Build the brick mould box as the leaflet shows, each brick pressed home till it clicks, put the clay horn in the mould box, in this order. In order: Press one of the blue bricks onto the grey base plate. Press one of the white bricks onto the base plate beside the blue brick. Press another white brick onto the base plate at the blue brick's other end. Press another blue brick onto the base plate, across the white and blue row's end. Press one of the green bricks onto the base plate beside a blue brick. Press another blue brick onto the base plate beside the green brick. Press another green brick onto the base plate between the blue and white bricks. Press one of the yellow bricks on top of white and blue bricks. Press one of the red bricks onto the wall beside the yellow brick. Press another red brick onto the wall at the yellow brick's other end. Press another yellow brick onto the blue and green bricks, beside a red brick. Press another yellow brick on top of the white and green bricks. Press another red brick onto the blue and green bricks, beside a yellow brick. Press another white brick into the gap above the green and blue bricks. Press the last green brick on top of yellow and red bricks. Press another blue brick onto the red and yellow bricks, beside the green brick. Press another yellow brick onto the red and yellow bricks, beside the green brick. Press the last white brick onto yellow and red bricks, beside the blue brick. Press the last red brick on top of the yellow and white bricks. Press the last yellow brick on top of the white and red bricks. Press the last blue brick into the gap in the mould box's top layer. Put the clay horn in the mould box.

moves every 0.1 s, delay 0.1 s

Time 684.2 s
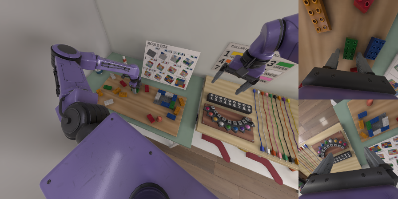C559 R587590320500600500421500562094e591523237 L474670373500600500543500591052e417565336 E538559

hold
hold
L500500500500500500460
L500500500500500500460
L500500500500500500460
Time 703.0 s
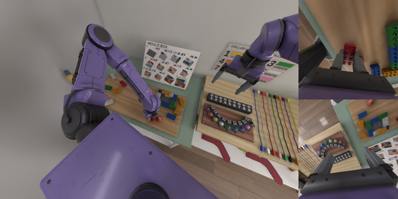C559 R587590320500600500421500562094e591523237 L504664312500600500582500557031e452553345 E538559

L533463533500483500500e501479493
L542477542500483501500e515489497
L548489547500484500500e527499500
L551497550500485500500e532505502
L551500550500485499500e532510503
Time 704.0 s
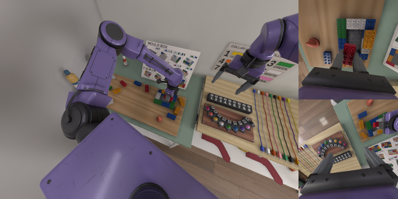C559 R587590320500600500421500562094e591523237 L537653346500600499552501585031e466550343 E538559

L535513535501488499500
L523515524501490499500
L512512513501493499500
hold
hold
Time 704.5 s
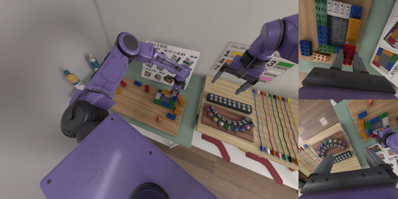C559 R587590320500600500421500562094e591523237 L549657357500600500539500592031e478558342 E538559

hold
hold
L499507500
L499513500
L498516500
L498516501
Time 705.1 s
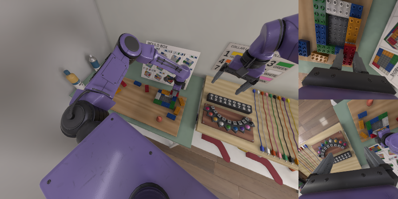C559 R587590320500600500421500562094e591523237 L549659357500600500539500592031e479560342 E538559

L499513501
L500510500
L500506500
hold
hold
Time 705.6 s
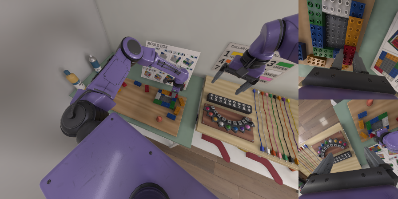C559 R587590320500600500421500562094e591523237 L549664358500600500539500592031e481562342 E538559

hold
L500509500
L500516500
L500519500
L500521500
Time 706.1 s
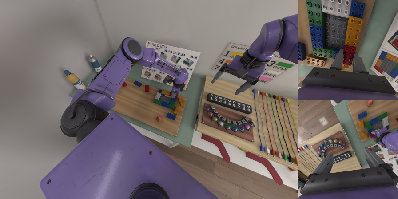C559 R587590320500600500421500562094e592523237 L549665358500600501539499592031e481563343 E538559

L499519500
L499518500
L499511500
L499503500
L499502500
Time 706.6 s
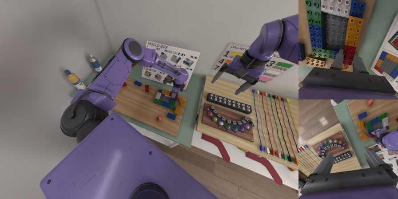C559 R587590320500600500421500562094e592523238 L549665359501600501539499592031e482563343 E538559

hold
L500501499
hold
hold
hold
L500501500499500501510
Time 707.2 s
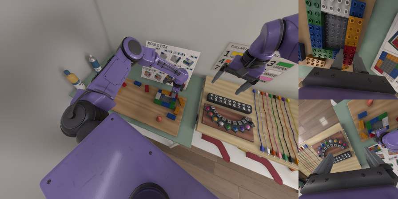C559 R587590320500600500421500562094e591523237 L549665358501600501539499592031e481562342 E538559

hold
hold
hold
L499494500e494500502
L498482499e490491502
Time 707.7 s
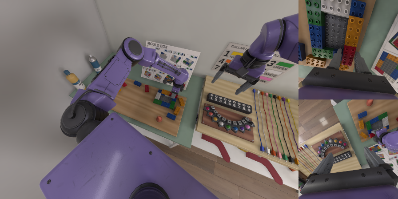C559 R587590320500600500421500562094e591523237 L549665358500600500539500592041e481563342 E538559

L486475499500502500504
L467476498500504500500
L446484498500505500500
L433492497500506500500
L426498497500506500500e434487505
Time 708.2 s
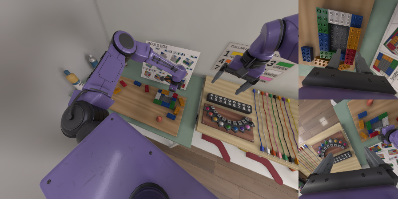C559 R587590320500600500421500562094e591523237 L541658357500600500541500591045e472557344 E538559

L425501496500506500500e431494502
L424502495499506500500
L425502495499506501500
L424502495499507501500
L424502495500507501500e424513480
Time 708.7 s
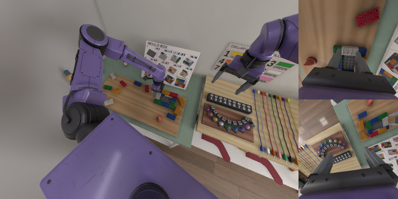C559 R587590320500600500421500562094e591523237 L512657356501600500548499588045e445553344 E538559

L424502495500507501500e416522471
L424502496500506501500
L428502495500506501500
L435503494499506500500e421582436
L441504494499506500500e436590427
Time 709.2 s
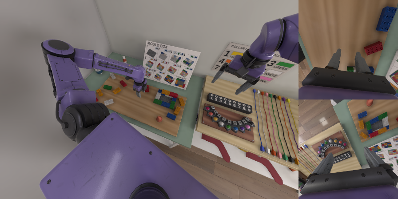C559 R587590320500600500421500562094e591523237 L482657355500600501556499583045e412562332 E538559

L438504495500506501500
L430503496500505501500
L424503496500506502500
L421503496500506502500e482533424
L420502496500506502500e488522432
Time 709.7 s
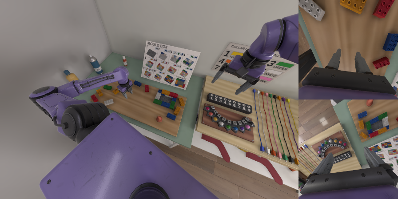C559 R587590320500600500421500562094e591523237 L458658354502600500562499578045e392593302 E538559

L421503496500506502500e493516438
L421503495500506502500e492500449
L422503495500506502500e490484459
L422502495500506501500e488471468
L423501496500506501500e489468474
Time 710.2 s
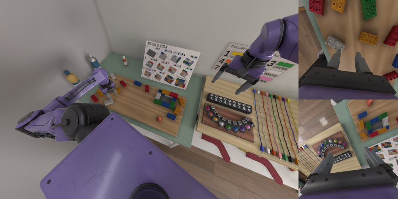C559 R587590320500600500421500562094e591523237 L428659352501600500569499573045e388598279 E538559

L425502497500506501500e490466479
L429504497500505501500e493472486
L442508498500505501500e496482491
L458512498500505501500e498490496
L475510499e499495498
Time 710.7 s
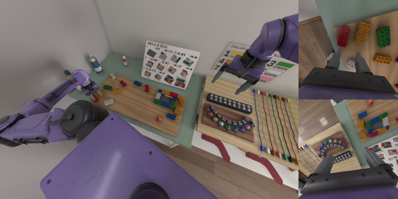C559 R587590320500600500421500562094e591523237 L400661351500600500574500567045e384586271 E538559

L488507499e499496500
Le499496500
hold
hold
hold
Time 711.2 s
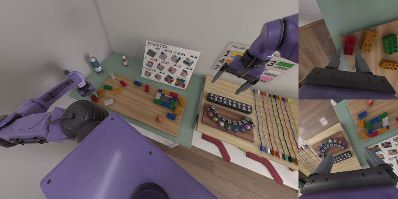C559 R587590320500600500421500562094e591523237 L394663351500600500576500565045e384584271 E538559

L500508500500499500500
L500515500
L500519500
L500518500e500501505
L499513500e499496505
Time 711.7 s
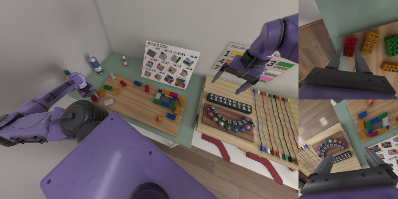C559 R587590320500600500421500562094e591523237 L394667351500600500576500565045e384585272 E538559

L500509500e499494506
L500505500e499495504
Le499495502
hold
L500500500500499500460
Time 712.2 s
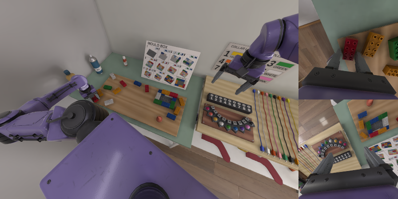C559 R587590320500600500421500562094e591523237 L394671351500600500576500565045e383584274 E538559

L500500500500499500460
L500500500500499500460
hold
hold
hold
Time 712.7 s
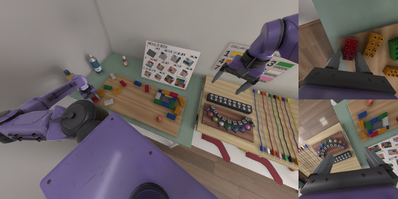C559 R587590320500600500421500562094e591523237 L394671351500600500575500566045e383583274 E538559

L500499499500500500490
L500499499500500500490
L500499500500500500490
L500495500
L502488500500501500500
L510477501500506500500
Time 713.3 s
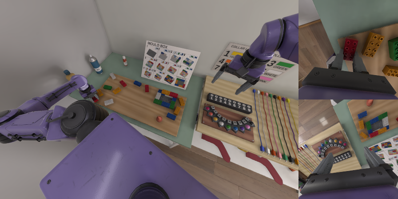C559 R587590320500600500421500562094e591523237 L394670351500600500575500566031e383583274 E538559

L521469501500512500500
L539471503500516500500e499493504
L556477504500517500500
L568486506500517500500
L573491506500517500500
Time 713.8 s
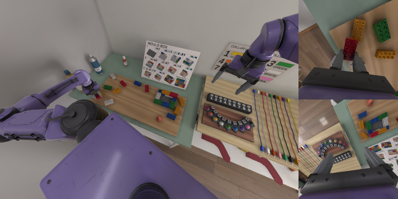C559 R587590320500600500421500562094e591523237 L406660352499600500585500553031e383580275 E538559

L575495506500518499500
L576496505500518499500
L577496505500518499500
L577496506500518499500
L576496506500518500500
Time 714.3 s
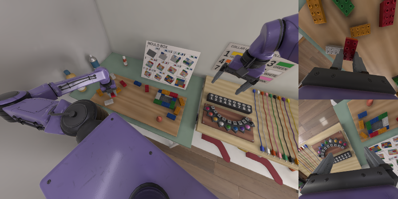C559 R587590320500600500421500562094e591523237 L435658354500600500595500531031e384578290 E538559

L576496506500518500500
L576496505500517500500
L576495506500517499500
L576495506500517499500
L576495506500518499500
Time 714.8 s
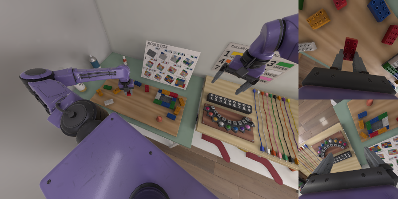C559 R587590320500600500421500562094e591523237 L465657356499600500600501508031e395575315 E538559

L576496506500518499500
L576496506500518500500
L576496506500518499500
L576496506500517499500
L575498505500516499500
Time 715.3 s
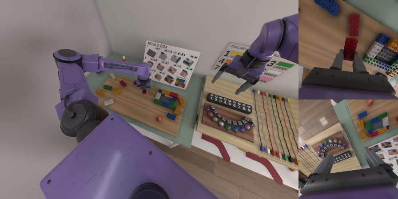C559 R587590320500600500421500562094e591523237 L495655359499600500599501483031e417570337 E538559

L571501505500515499500
L556505504500514499500
L538508503501513499500
L520507502
hold
